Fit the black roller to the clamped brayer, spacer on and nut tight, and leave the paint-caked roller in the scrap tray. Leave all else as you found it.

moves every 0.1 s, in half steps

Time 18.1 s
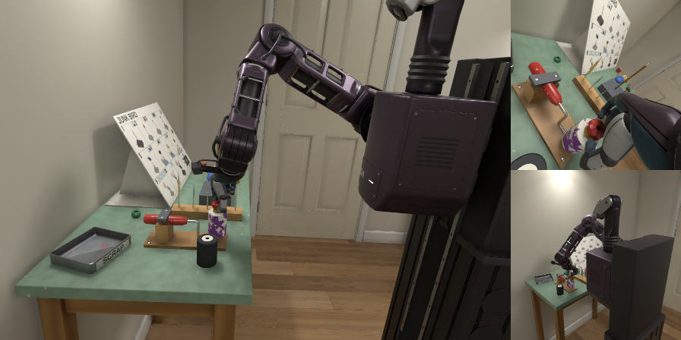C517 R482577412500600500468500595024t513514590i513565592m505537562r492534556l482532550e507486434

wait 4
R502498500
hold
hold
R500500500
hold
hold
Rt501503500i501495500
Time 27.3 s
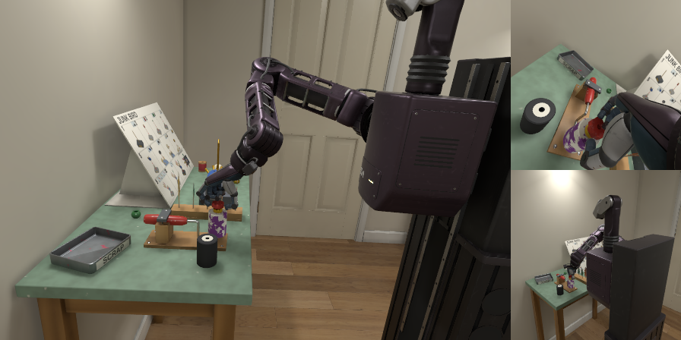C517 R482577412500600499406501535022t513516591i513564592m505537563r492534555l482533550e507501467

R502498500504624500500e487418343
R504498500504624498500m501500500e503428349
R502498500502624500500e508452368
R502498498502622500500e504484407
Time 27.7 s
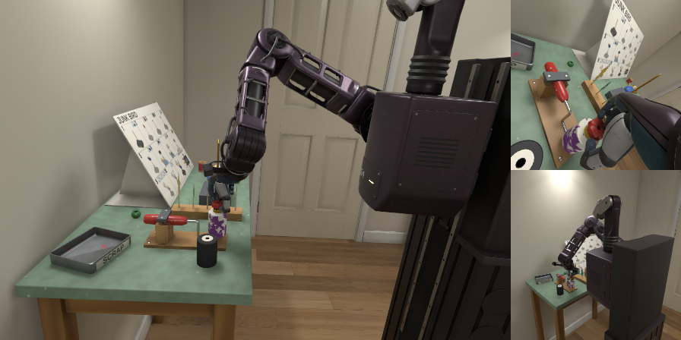C517 R482577413499600499459500591022t513516591i513564592m506537562r492534555l482533550e506488440

R502498496500606500500
R502498496500584498500e495516470
R502500498500550498500
R502498498502522500500
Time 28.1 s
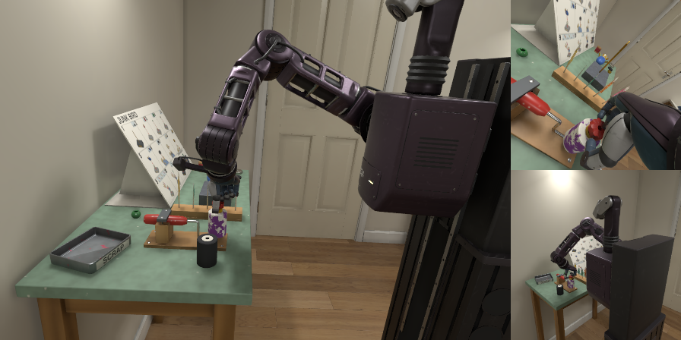C517 R482577412500600500507500600022t513516591i513564592m506537562r492534555l482533550e506490432

hold
R502498500500500500500
R502500500
hold
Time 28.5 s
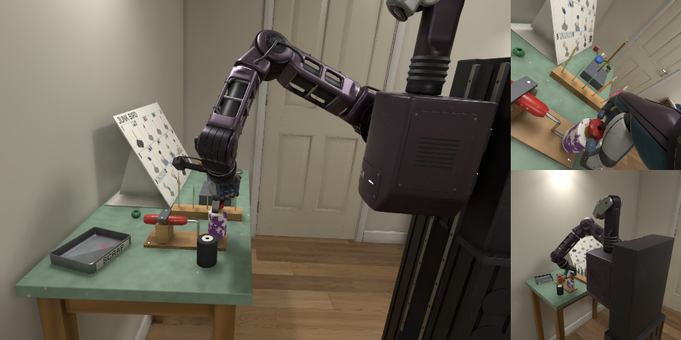C517 R482577412500600500508500600022t513516591i513564592m506537562r492534555l482533550e506490432

hold
Rt501505500i501495500
R502500498500498500500
R502500500500496500500i501495500
Rt500498500i500495500
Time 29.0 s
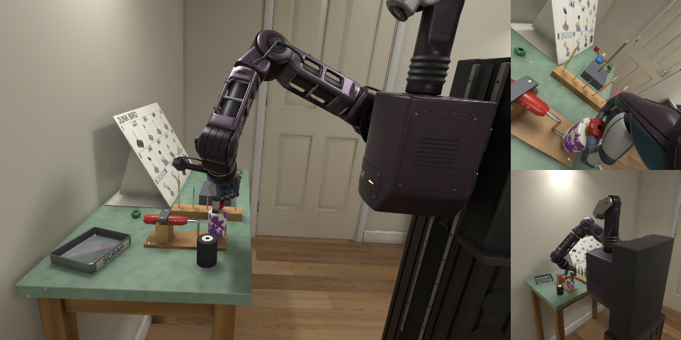C517 R483577412500600500506500600016t514519591i514559592m506537562r492534555l482533550e506490432

R500498500500494500500t500497500i500495500
R500498500500488500500t500498500i500499500
R502498498500470500500t500503499i500497498m500500499l500500499e501496510
R502498498500450502500t500508498i501494497m500500497r500500497l500500498
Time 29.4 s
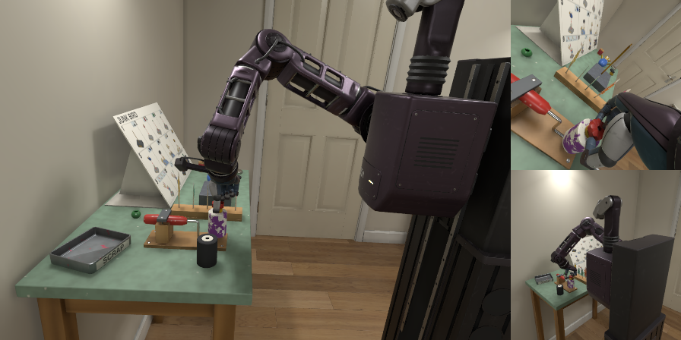C517 R482577412500600500498500600016t514518591i514556592m506537562r492534555l482533550e506489433

R502500498500422502500t501509497i502492496l501500498
R502498500500398500500m500500497l501500498
R502498500500384500500t501510497i502490496m500500497r500500498l501500498e513476547
R500498500500382500500r500500498e507494578
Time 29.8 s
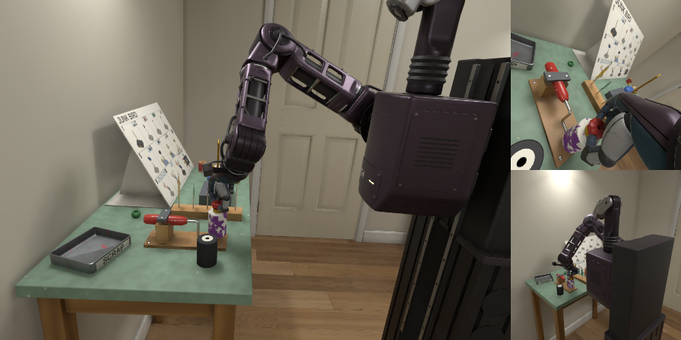C517 R482577412500600500442500582013t515521590i515555591m506537558r492534552l482533547e508485438

R500498500500382500500m500500497r500500498l500500498e504518608
R500498500500382502500r500500498l500500498e509526622
R500500498500382502500m500500498r500500498e515546637
R500500498498380500500m500500498r500500498l500501498e529564654
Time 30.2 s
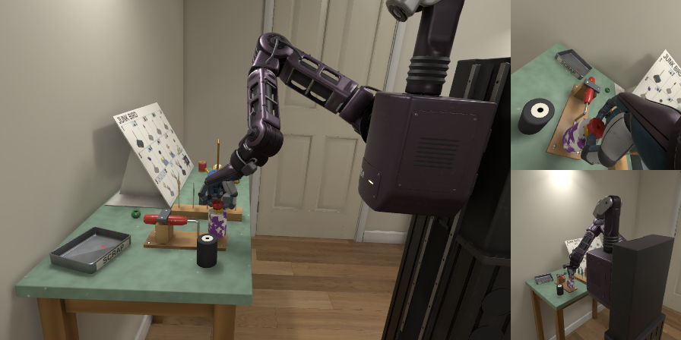C517 R482577412500600500402500518012t515521590i515556592m506537555r492534550l482533545e509489459

R500500500498382500500e539586653
R500498500498382502500e549576631
R500500500500386502500m500501498r500501499l500501499e544548592
R502500500500390500500
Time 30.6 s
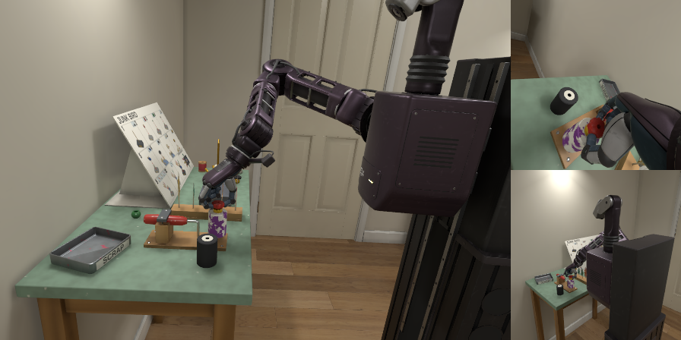C517 R482577412500600501417501444012t515522590i515556592m506537553r492534548l482534544e516502483

R502500500498412500500e514458496
R500498500498434500500e501442470
R500498500498452500500t500507497r500501499e498468478
R498498498500458500500
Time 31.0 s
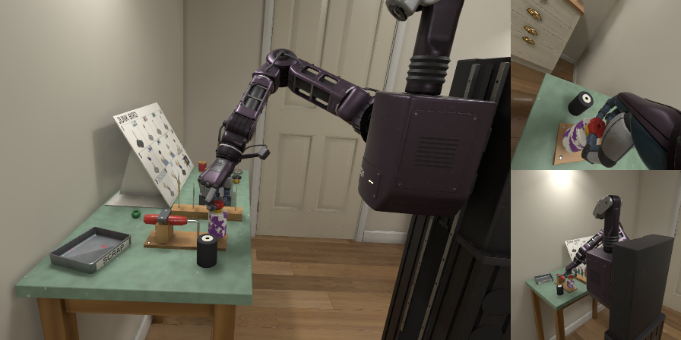C517 R482577412500600500453500412012t515522590i515556592m506538552r492535548l482535543e517494480

R498500498500458500500e500566534
R500500498500446500500e499606544
R500500500500422500500
R500498500500398500500t499507497i502488495
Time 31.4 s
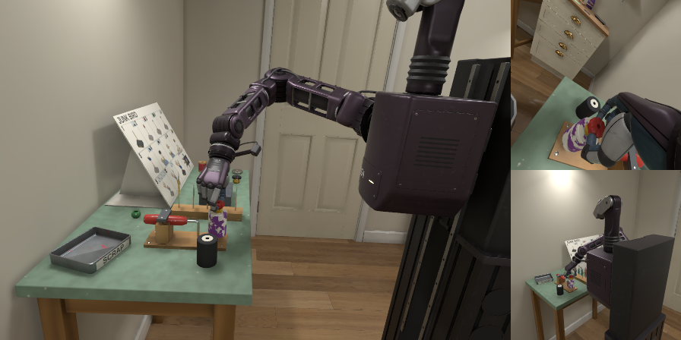C517 R482577412499600500486500401012t515522590i515556592m506538552r492536547l482535543e517509486

R500498500500386500500
R502498500500386500500e458540446
R502500500500404500500
R502498500500430500500e466504447
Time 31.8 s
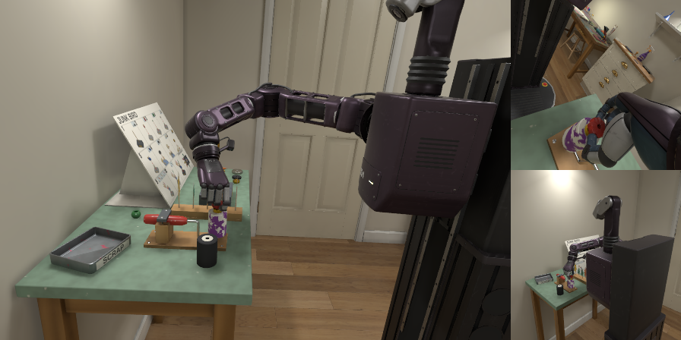C517 R482577412499600499553500415012t514522590i516556592m506538552r492536547l482535543e510519479

R500498500502460500500
hold
hold
hold
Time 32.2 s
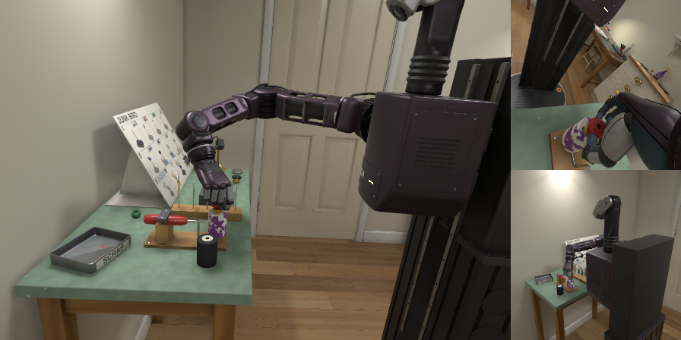C517 R482577412500600499567500426012t514522590i516557592m506538552r492536547l482535543e508519475

R502500500500500500500
hold
hold
hold
R500498500502504500500t500505498i500491496
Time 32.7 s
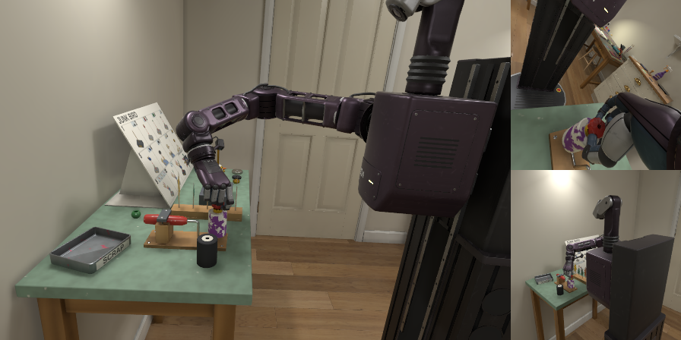C517 R482577412500600499567499426012t514522590i516556592m506538552r492536547l482535543e508519475

R500498500502508500500t500501499i500497499
R500500500502522500500t500499500i500501500
R500500500502540500500t500496500i501503500
R500500500502572500500t499494501i500505500e531480547
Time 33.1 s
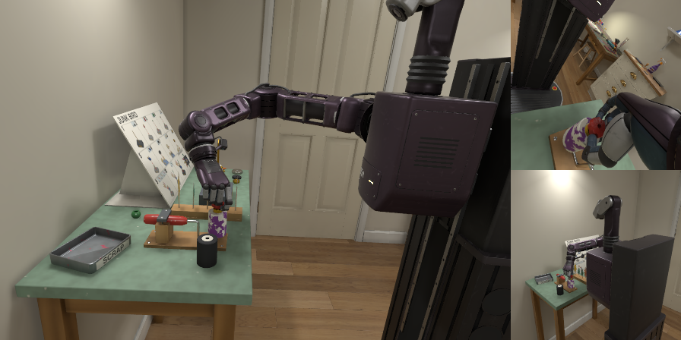C517 R482577412500600500557500418015t514521590i515559592m506538552r492536547l482535543e509519477

R500498498500598502500t499493500i499506499m500499504r500498502l500499503
R500498498500612502500t500497500i498505499m500499505r500498505
R502498498500610500500i498502499m500500505l500498505e536434532
R502498498498594500500i499499500m500500505
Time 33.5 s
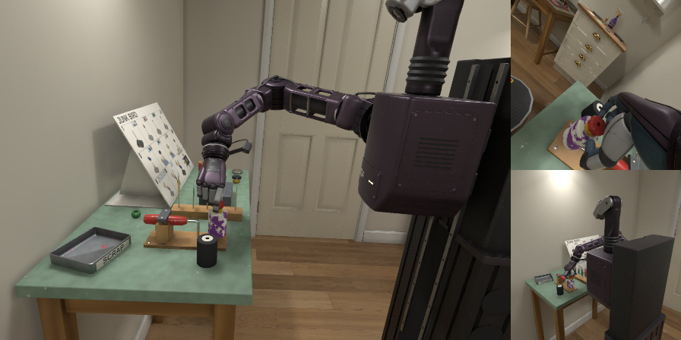C517 R482577412500600501495501400023t513515591i513565591m506537557r492534551l482534546e516511486

R502498496498572500500m500500505r500500502l500500502
R504498498498558500500r500500502l501500501
R504498498500552498500l501500501e502450480
R506498497500554498500r500500502e505506510
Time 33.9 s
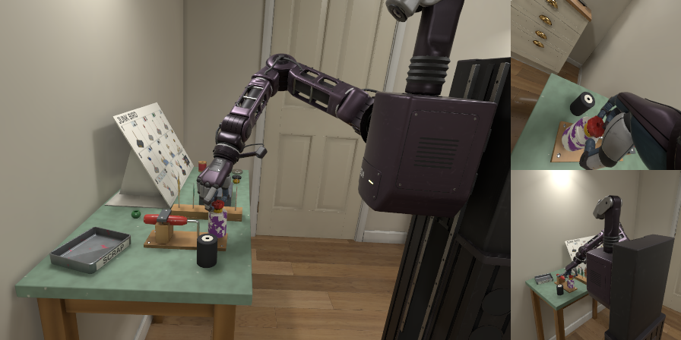C517 R482577412500600500454500411022t514515591i513563591m506537562r492534554l482533549e518497482

R504502498500574498500l500500501e504574538
R498500502500598502500
R496496502500616504500
R498496498500622502500m499499501e456526450
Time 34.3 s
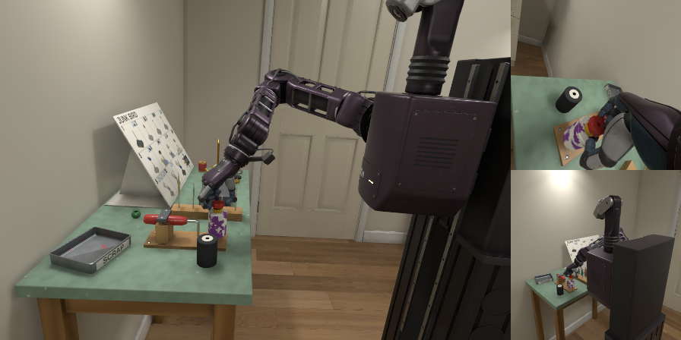C517 R482577413501600500414501449022t514515591i513563591m506537562r492534555l482533550e517509486

R499498494500624502500e444476412
R501500494500624500500e442434376
R502500498502622500500e454412354
R502498500502624500500e471408344
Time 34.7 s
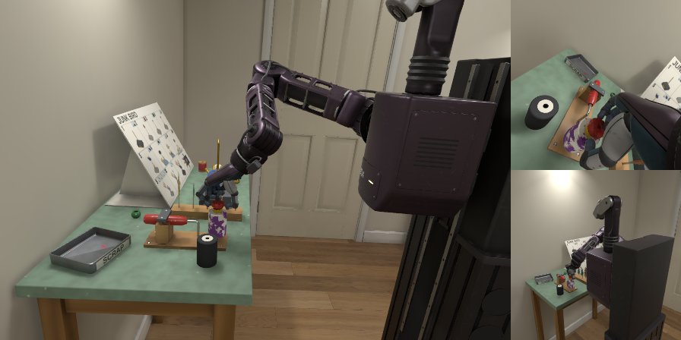C517 R482577412501600498403501525022t514515591i513563591m505536563r492534555l482533550e507501467

R502498502504624500500e488414340
R502498500504624500500e503428349
R502496500504624500500e510452368
R502498498502622500500e502488409
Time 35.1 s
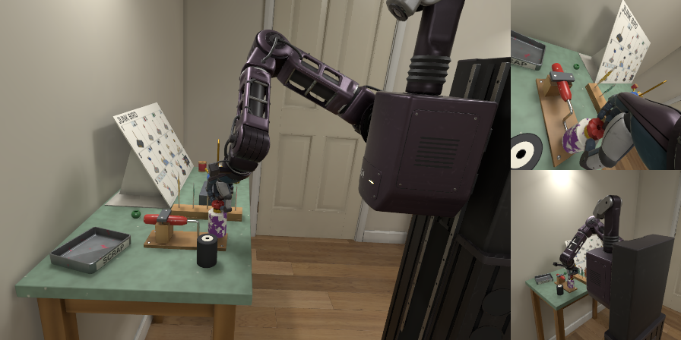C517 R482577413500600499450500587022t514515591i513563591m505536563r492534555l482533550e506488440

R502498496500606500500
R502498498500584498500e493516471
R502500498500550498500r500500501
hold
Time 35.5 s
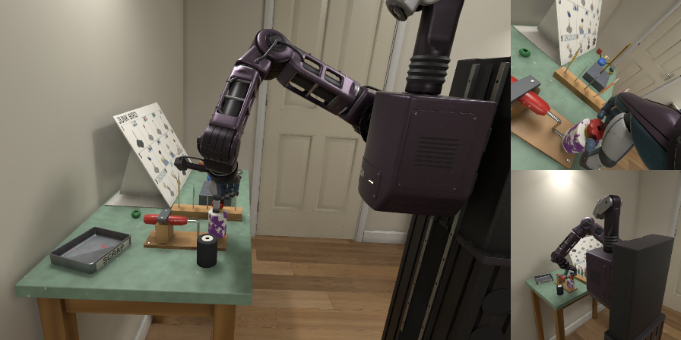C517 R482577412500600500505500600022t514515591i513563591m505536563r492534555l482533550e506489432

R502500498500504500500
hold
hold
Rt501505500i501495500
R502498498500498500500
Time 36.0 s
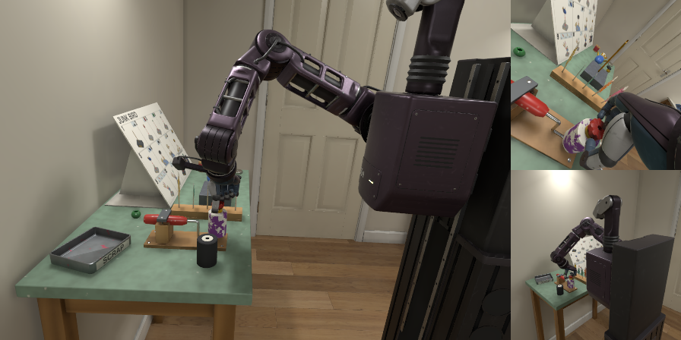C517 R482577412500600500507500600020t514516591i514562592m505536563r492534556l482533550e506490432

Ri500495500
R502498500500496500500t499498500i500495500
R502498500500492500500i500495500
R502500500500486500500t499499500i500499500
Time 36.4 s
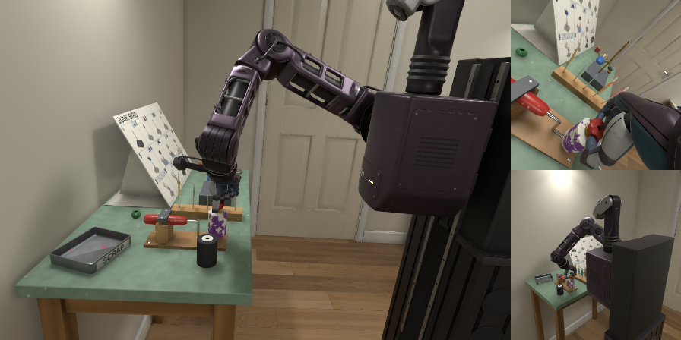C517 R482577412500600500504500600016t514517591i514556592m505536562r492534556l482533550e506489432

R502500498500470500500t500504499i500497498m501500499r500500499e501498510
R502500498500450502500t501508498i501494497m501500497r500500497l500500498
R502498500500422502500t501509497i502491496l501500498
R500498500500400502500m500500497
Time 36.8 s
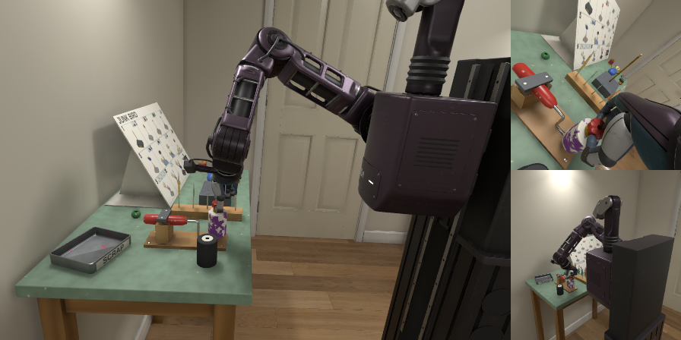C517 R482577412500600499475500597013t514520590i515555591m506536560r492534553l482533548e507487435

R500498500502386500500t501510497i502490496m500500497r500500498l501500498e513474545
R500498500502382500500r500500498e507494578
R500498500500380500500t500510497i501490496m500500497r500500498l500500498e504516610
R500498500498382500500r500500498l500500498e510526624
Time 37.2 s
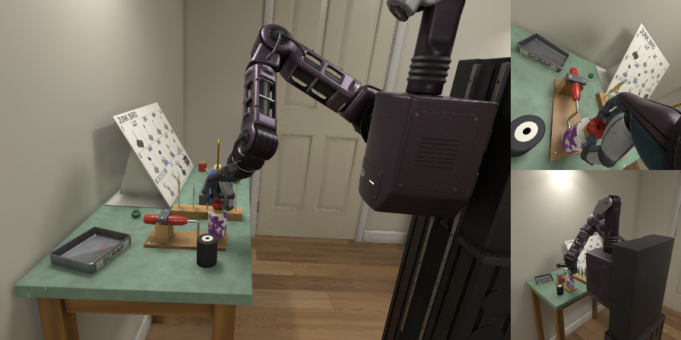C517 R482577412500600500416500554012t515521591i515555591m506536557r492533551l483533546e508486447

R500498498498380500500e518544641
R502498498500382500500i502489495m500500498r500500498l500500498e527568654
R502498500500382502500e539586655
R500498500498382502500e546580628
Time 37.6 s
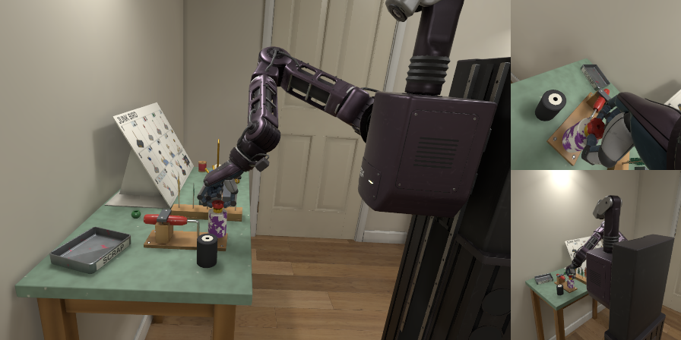C517 R482577412501600501402501480012t514521591i514556592m506536554r492533549l482533544e512496474

R502500500498382500500m500501499r499501499l500501499
R504500500498386500500
R502498500498414500500
R502498500498444500500
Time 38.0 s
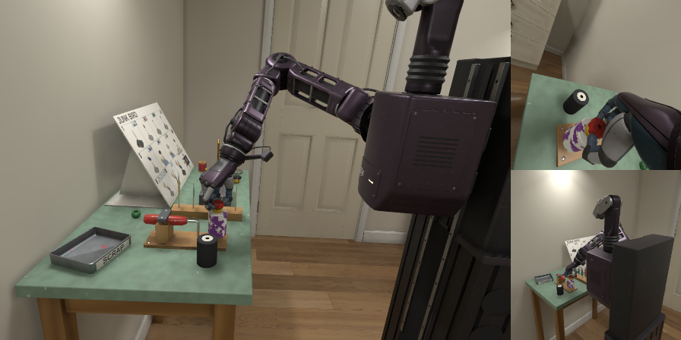C517 R482577412500600501439501421012t514522590i514556592m506537553r491534548l482534543e518495481

R500498500500468500500m500501499r500501499l500501500e495452456
R498498500500474500500e498484484
R498498500500474500500
R500498500498472500500
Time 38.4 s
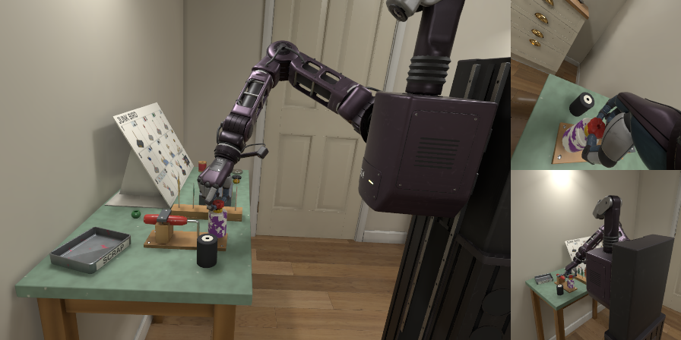C517 R482577412500600500456500410013t514522591i514556592m506538552r492535547l482535543e517491478

R500498500500470500500
R500498500500470500500e502570538
R500500500502448500500e498592534
R500500500500422500500
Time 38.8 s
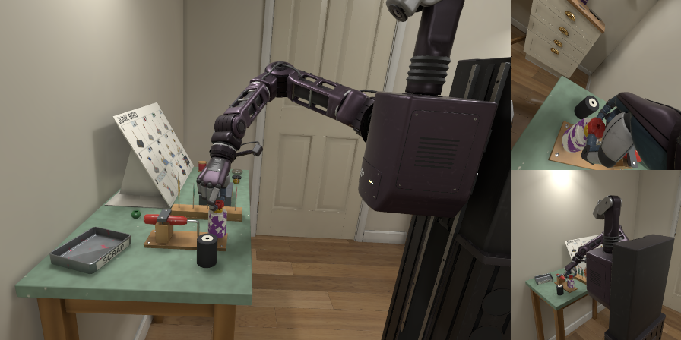C517 R482577412500600501478501402013t515522591i514556592m506538552r492535547l482535543e517505486

R500498500500398500500
R500498500500386500500
R502498500500392500500e458536444
R500498500500408498500e461510440
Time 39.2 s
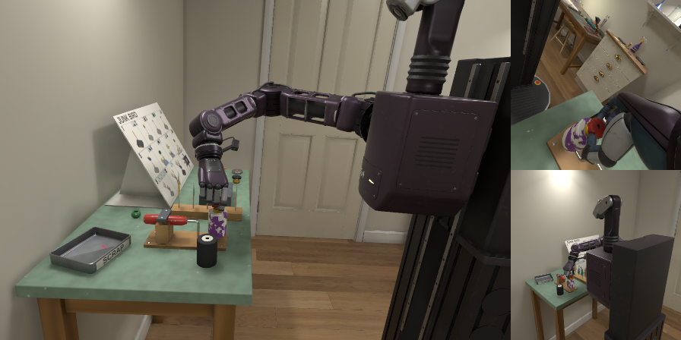C517 R482577412499600500544500410013t514522591i514556592m506538552r492535547l482535543e511518480

R500498500500438500500
R500498500500470500500
hold
hold
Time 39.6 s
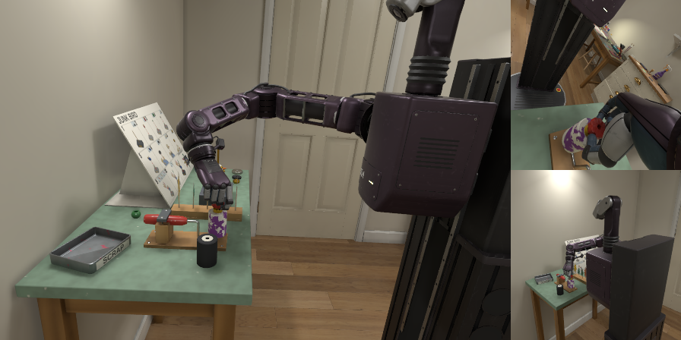C517 R482577412500600499567499425013t514522591i514556592m506538552r492535547l482535543e508519475

R502500500500500500500
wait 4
R502498498500500500500
hold
hold
hold
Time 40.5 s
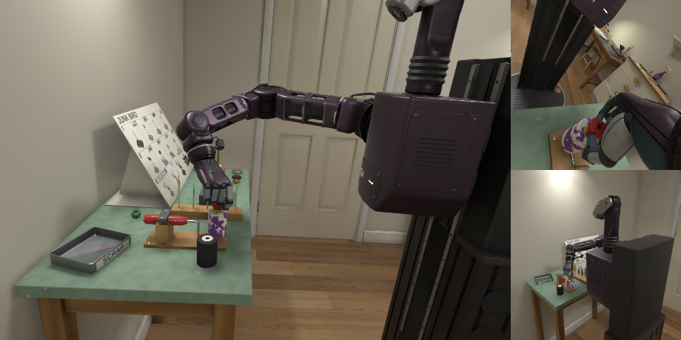C517 R482577412500600498567499426013t514522591i514556592m506538552r492535547l482535543e508519475

R500498500502502500500t500505498i502492497r500501500
R500498500504508502500t500501500i500498500r500501500
R500498500504522502500t500498500i500501500r500499500
R500500500502540500500t499496500i499503499r500499500
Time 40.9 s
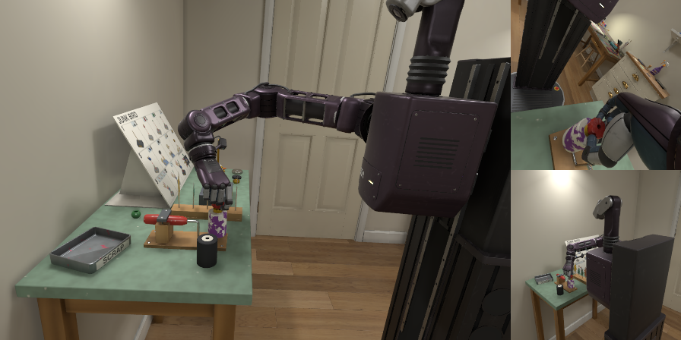C517 R482577412500600500560500420015t514520591i514558592m506538552r492535548l482535543e508518476

R500500500500572500500t499494500i499506499m500500501r500499501l500500501e529484545
R500500500500598500500t500495500i499506499m500499504r500500502
R500498500500612500500m500498506r500499505l500498504e544448551
R502498498498612500500i500501500m500499506r500499504l500499503
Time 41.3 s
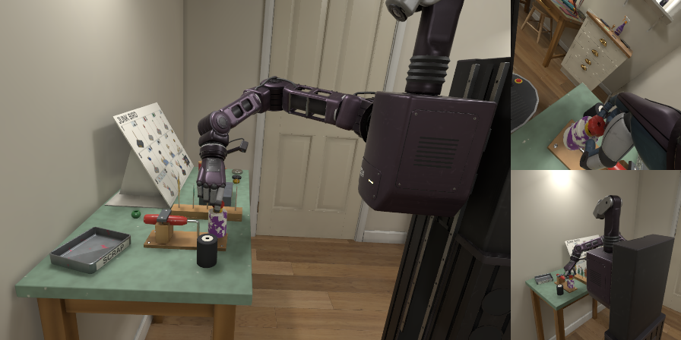C517 R482577412500600501503501400023t513515591i513564591m506536557r492534551l482534546e515513484

R502498498498594502500m500500505
R504498496498572502500t500501500i500499500m500500504r500500502l500500501
R502498498498556500500l500500501
R504498498500552498500r500500502l500500501e503440475
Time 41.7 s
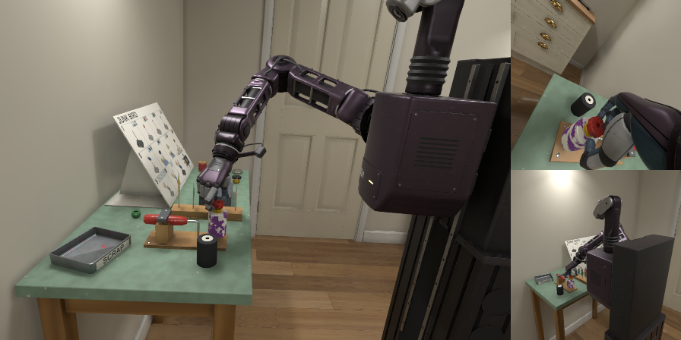C517 R482577412499600500458500409022t513516591i513564591m506536562r492534554l481534548e518498483

R506500497500552498500r500500502l501499503e505498506
R506500497500570498500e504570536
R500500500500596500500l500500501
R494496503500616502500
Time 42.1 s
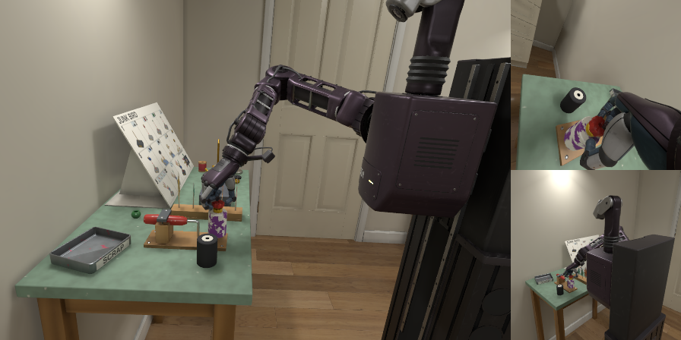C517 R483577413501600500420501440021t513516591i513564591m506536562r492534555l482533550e518505486

R496496498500622504500e459532460
R500498496500622502500l501500501e447492421
R502500496500624500500e443450386
R502500498502624500500e450418359
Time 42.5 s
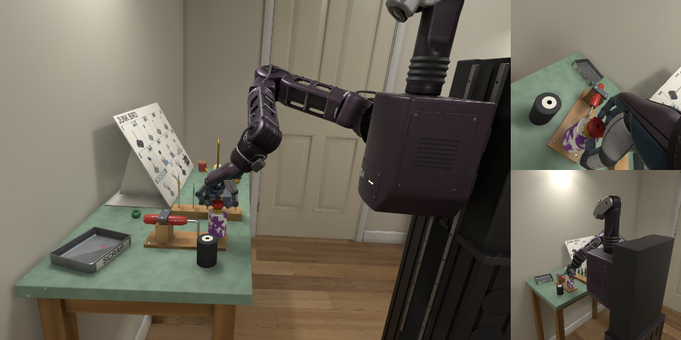C517 R482577412501600498401501514021t513516591i513564591m506536562r492534555l482533550e510506474

R502498498502624500500e467408343
R502498500504622500500e487414343
R502498500504624500500e501428347
R502498500504624500500e511444364
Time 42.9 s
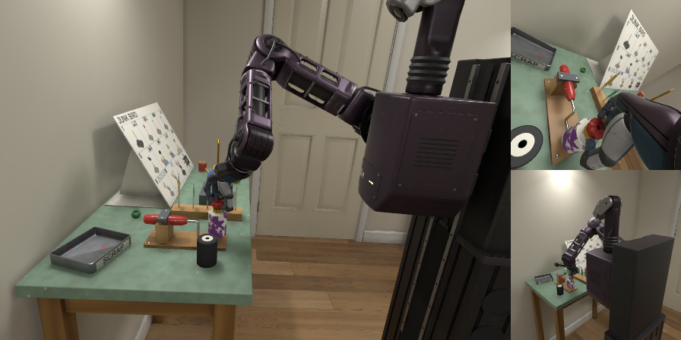C517 R482577413500600499440500580021t513516591i513563591m506536562r492534555l482533550e506490447

R502496498502622500500
R502498496500608500500e496508446
R502500498500588498500e495516468
R502500498500554500500
